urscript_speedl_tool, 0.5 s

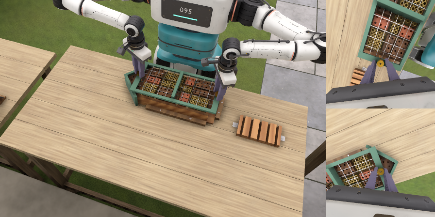R -101 919 811, 0 100 0, -67 0 74, 23. L 241 920 694, 0 100 0, -17 0 98, 35. Base. Camera 1029, 0 83 56, 100 -1 0

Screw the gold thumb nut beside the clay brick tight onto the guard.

speedl(in_tool([0.000, -0.001, 0.000, 0.00, 0.00, 1.43]), a=5) # right
rq_move(185) # right
speedl(in_tool([0.000, 0.000, 0.000, 0.00, 0.00, 0.00]), a=5) # left
rq_move(186) # left
set_base([0.000, 0.000, 0.000])
